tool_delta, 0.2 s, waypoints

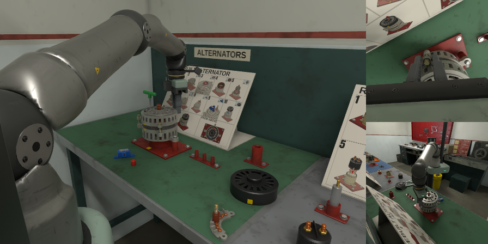R -27 277 961, 0 100 0, 39 0 -92, 20. Base. Camera 404, 0 32 95, 100 1 0

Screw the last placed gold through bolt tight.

R498494500500500403500 B500500500
